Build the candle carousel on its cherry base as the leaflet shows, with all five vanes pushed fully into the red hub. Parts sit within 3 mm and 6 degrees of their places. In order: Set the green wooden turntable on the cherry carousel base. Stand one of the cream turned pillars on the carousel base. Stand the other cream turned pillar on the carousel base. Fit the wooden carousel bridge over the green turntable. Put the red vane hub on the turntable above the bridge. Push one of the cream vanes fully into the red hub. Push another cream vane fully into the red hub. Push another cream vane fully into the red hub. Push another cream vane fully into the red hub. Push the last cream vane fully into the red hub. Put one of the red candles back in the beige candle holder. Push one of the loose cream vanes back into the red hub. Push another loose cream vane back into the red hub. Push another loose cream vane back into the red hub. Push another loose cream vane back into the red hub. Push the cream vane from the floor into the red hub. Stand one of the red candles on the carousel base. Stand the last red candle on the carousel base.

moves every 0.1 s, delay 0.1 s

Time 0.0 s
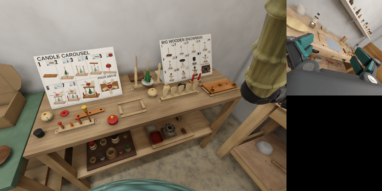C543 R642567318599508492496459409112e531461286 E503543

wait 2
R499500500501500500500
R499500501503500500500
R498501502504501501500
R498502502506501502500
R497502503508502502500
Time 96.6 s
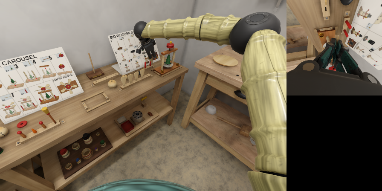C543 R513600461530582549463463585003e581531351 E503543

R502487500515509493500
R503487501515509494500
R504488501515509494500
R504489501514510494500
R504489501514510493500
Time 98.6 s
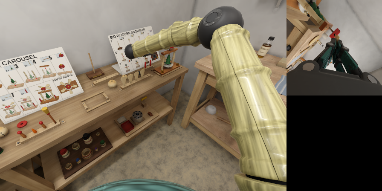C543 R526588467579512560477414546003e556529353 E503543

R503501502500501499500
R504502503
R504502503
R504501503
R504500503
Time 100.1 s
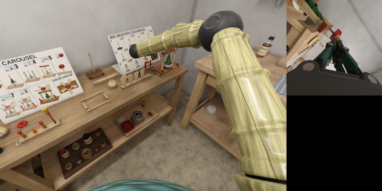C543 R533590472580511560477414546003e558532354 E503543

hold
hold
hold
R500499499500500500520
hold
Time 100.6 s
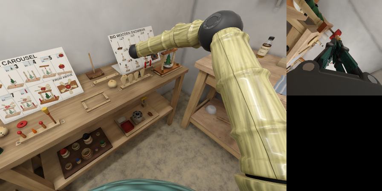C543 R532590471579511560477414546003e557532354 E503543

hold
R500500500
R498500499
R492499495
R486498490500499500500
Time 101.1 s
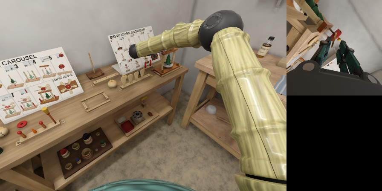C543 R532590471579511560477414546026e557531354 E503543

R482499487497498501500
R483501487493496503500
R487504491490494505500
R490507494487493506500
R490508495486492506500
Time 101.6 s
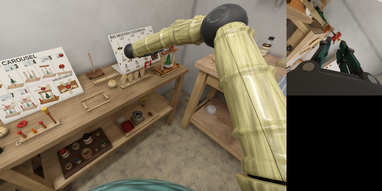C543 R524590465575520563477418553026e559527352 E503543

R490507495486491506500
R490507494486491506500
R491507494486491506500
R491508494486491506500
R490508494486491506500
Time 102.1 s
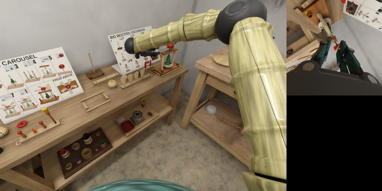C543 R518595462561545566475432569026e568524350 E503543

R490507494486492506500
R491507494486492506500
R491508494486491507500
R491508494486491507500
R491507494486491506500
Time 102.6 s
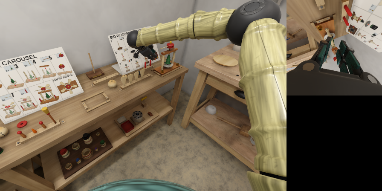C543 R513599458544568559470449581026e576525349 E503543

R490508494485491506500
R490509493485492506500
R491508494486492506500
R491508494486491506500
R491509494486491506500
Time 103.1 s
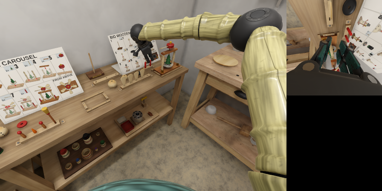C543 R507603455527586544460468586026e581530351 E503543

R491509496486492506500
R491510496486492506500
R491510496486491506500
R491510497486491506500
R492509498487492506500
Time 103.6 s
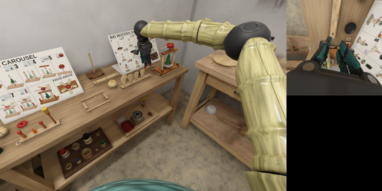C543 R502609452511597522448487584026e581540354 E503543

R492510498488493505500
R494507498490494504500
R496505498493496503500
R497503499496497502500
R498502499497498501500
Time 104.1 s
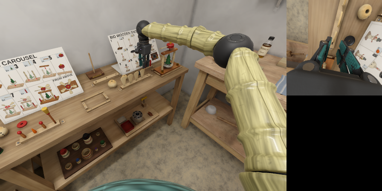C543 R499613451500600502439498579026e576548357 E503543

hold
R500500500
hold
hold
R500505501
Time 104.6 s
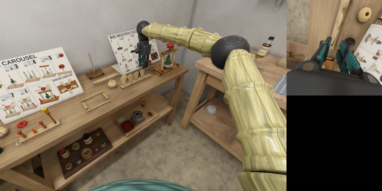C543 R498613451499600500437500578026e575550358 E503543

R501511501
R501516501
R501518501
R500515500
R499509499
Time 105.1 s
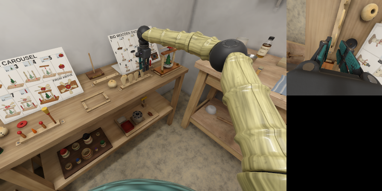C543 R499621452499600499437500578026e575553358 E503543

hold
R500500500
R500500500501500500474
R500500500
hold
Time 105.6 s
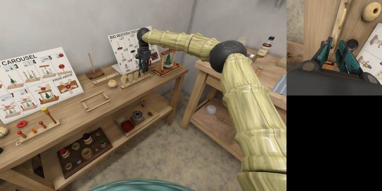C543 R499622451499600500437499578012e576554358 E503543

hold
hold
R499496500
R499491500
R500483500500500500500
R500476500
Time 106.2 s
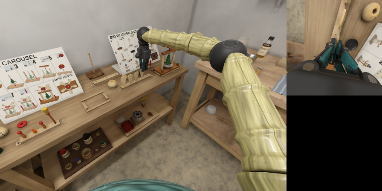C543 R499621451500600500437500578003e575553358 E503543

R500470500
R500466499
R499460499
R499458500
R500461500
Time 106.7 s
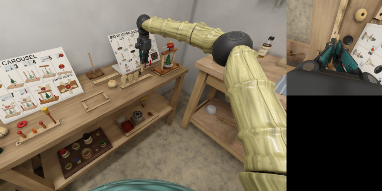C543 R499603451499600500437499578003e574545357 E503543

R500467500
R500476500
R499486499
R499494500
hold
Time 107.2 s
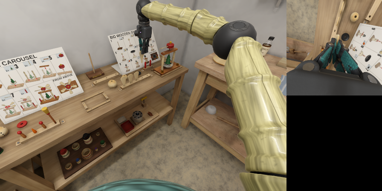C543 R499588451500600500437500578003e572538355 E503543

R500500500
hold
B499500501
B492500511
B480500528
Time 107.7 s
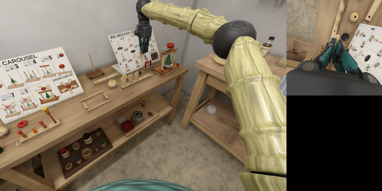C543 R499587451499600500437500578003e572538355 E503543

R496498497 B470499542
R495496496 B466499547
R497499499 B468499542
B477500530
R503501501 B490500512
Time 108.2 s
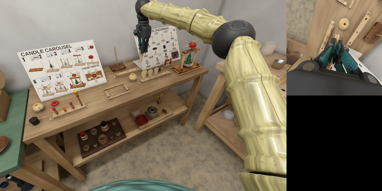C543 R498587451500600500437500578003e573538356 E503543

R504501502
hold
hold
hold
hold
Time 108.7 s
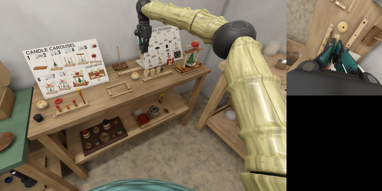C543 R499587452500600500437500578003e572538355 E503543

hold
hold
hold
R505500500503501500500
R511501501506502499500
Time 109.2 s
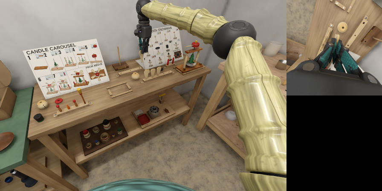C543 R499587452500600501437499578003e572538355 E503543

R520501501510502499500
R527502502514503499500
R532502502516504498500
R534502503517505498500
R533502503518505498500
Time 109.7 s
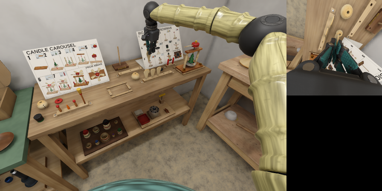C543 R512589453504597525442482579003e589533350 E503543

R533502503518504498500
R534502503518504498500
R534503503517505498500
R533502503517505498500
R533502502518505498500
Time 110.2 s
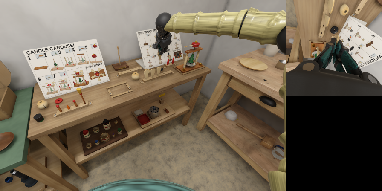C543 R531590455511583555448457574003e609529340 E503543

R533502502518504498500
R534502502518504497500e525505487
R534503503518505497500e524508488
R533503503518505498500e523511489
R533502502517505498500e522513490
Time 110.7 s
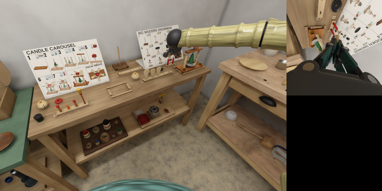C543 R550592457519559579452436560003e624529332 E503543

R533502502518505498500
R533502502518505497500
R533502502518505497500
R533501502518505498500
R534501502518504498500e518524494
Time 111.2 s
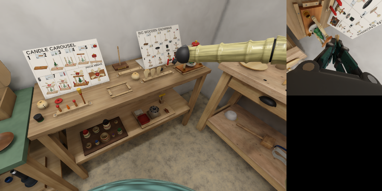C543 R569593458529529591454421540003e635537327 E503543

R534498502515500498500
R534496502511495498500
R533495502506488499500
R532496502502483500500
R532496501500482500500
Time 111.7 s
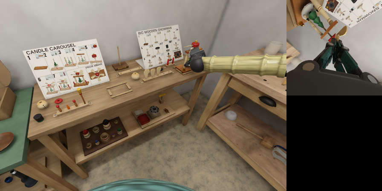C543 R587591460520510598450415518003e648546318 E503543

R532495501500481500500
R532494502500480500500e529518466
R531495503500482499500e524522472
R522497506500488499500
R510499510500493500500
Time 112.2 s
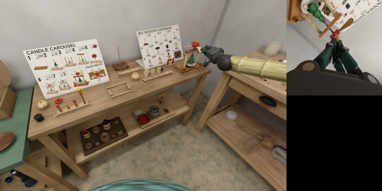C543 R604589461487509599447415501003e663554300 E503543

R501499508
hold
hold
hold
hold
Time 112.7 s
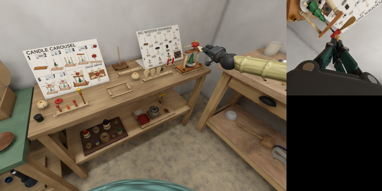C543 R605589464483509598447415499003e664557300 E503543

R499499503
R499499505
R499500505501500501500
R499500505
R499500505
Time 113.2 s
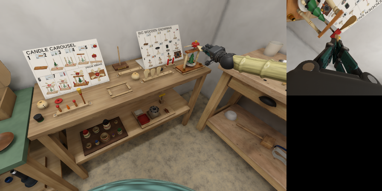C543 R605589466483509598448415498003e664558301 E503543

R498500505
R498500505
R499500505
R499500505
R498500505
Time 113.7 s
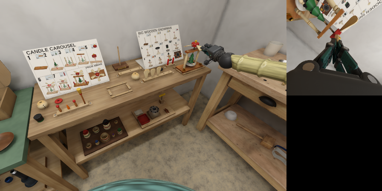C543 R605589469483508598448415498003e662559304 E503543

R498500506
R498500506
R498500505
R499499504
R500499500
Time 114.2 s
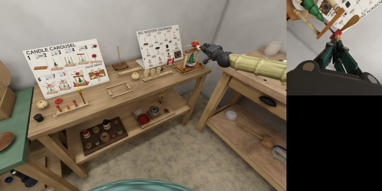C543 R604590472483508598448415498003e660559306 E503543

R500499497
R500499497
hold
hold
R497500499500501500500
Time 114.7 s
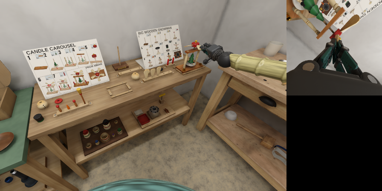C543 R604589471483508598448415498003e661559306 E503543

R496500499500504500500
R493499498500507501500
R490499498501510501500
R488499498501514500500
R486500498501516500500
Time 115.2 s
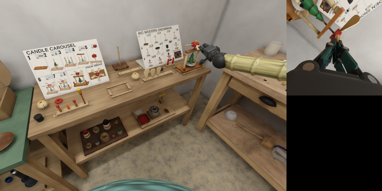C543 R601590470495507600449414504003e658555308 E503543

R485500498501517501500
R485500499501518501500
R485500500501518500500
R484500501500518500500
R484499502500518500500e471499528
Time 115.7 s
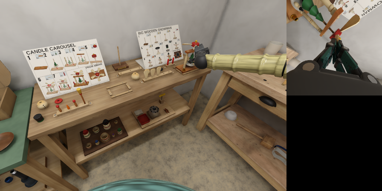C543 R594590470527506596453414518003e647549320 E503543

R485499503501517500500e469500528
R486500504501517500500e466501529
R486499505500517500500
R486499505500517500500
R486499506500518500500
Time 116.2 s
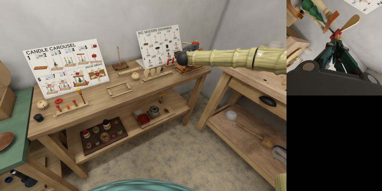C543 R587590472555506583461414532003e630549334 E503543

R487499507500518500500
R487499508500517500500
R488499508501517500500
R489499509501517500500
R490500509500515500500
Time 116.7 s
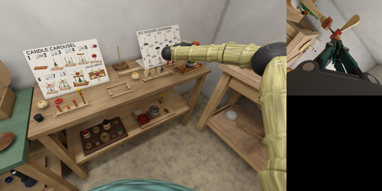C543 R581590476579506561474413543003e608552348 E503543

R491499508500513500500
R494499505500510500500
R495499504500507500520
hold
hold
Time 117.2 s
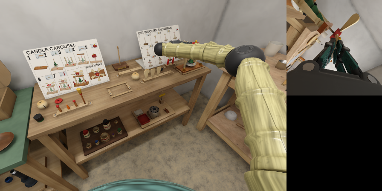C543 R577590479590507544483414548017e591557356 E503543

hold
hold
hold
R495500498500501499500
R490499495
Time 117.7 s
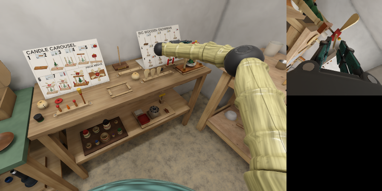C543 R577590479590506544483414548026e590557356 E503543

R484497491
R482492486
R487484482
R493477481e513485493
R498479484
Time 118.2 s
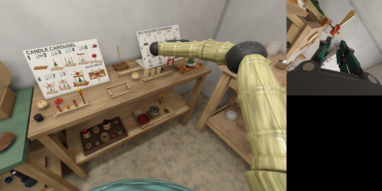C543 R570586472590506544482414548026e590553355 E503543

R500486490
R500493495
hold
R500500500501500500500
hold
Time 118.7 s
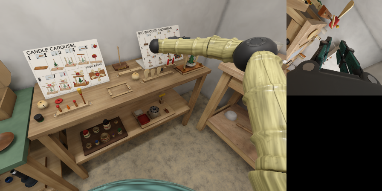C543 R569581468590506543483414548026e594549353 E503543

R499500500500500500500
hold
B498500507
B495500520
B493500534
R496498500 B491500546
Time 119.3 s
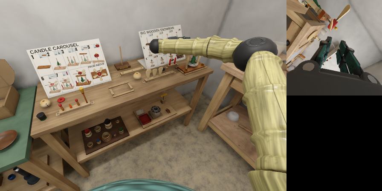C543 R569581468590506544483414547026e593550353 E503543

R496499500 B488499557
B486499565
R497499499 B485499570
B484499573
B484499573
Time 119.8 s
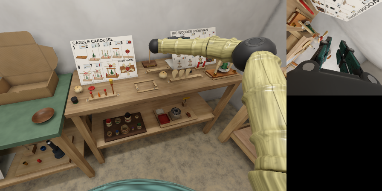C543 R569581468590506543483414547026e593549353 E503543

B485499569
B486499563
R501500500 B488499554
B490500544
R502500500 B493500531
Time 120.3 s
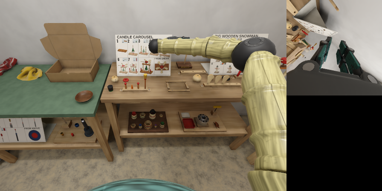C543 R568581468590506543483414547026e593550354 E503543

B496500517
R503500499
R503500499
hold
hold
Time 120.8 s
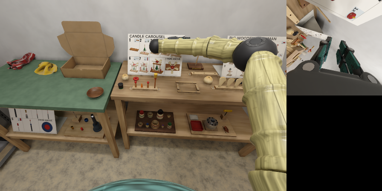C543 R569581468590506543483414547026e593549353 E503543

hold
R505501497499499502500 B500500500
R511503494497499504500
R521504490494498507500
R528507486491496510500
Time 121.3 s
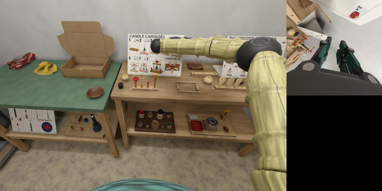C543 R572582467589509544485414549026e597549352 E503543

R534508483490495512500
R536508482489495513500
R536509482489496513500
R535509482489496513500e544505474
R536509482488495513500
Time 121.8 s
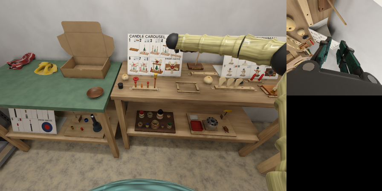C543 R589586458580536547498423564026e621547340 E503543

R536509482488495513500
R535509482489496513500
R535509482489496513500
R535509481489495513500
R535509481489495513500e530510473
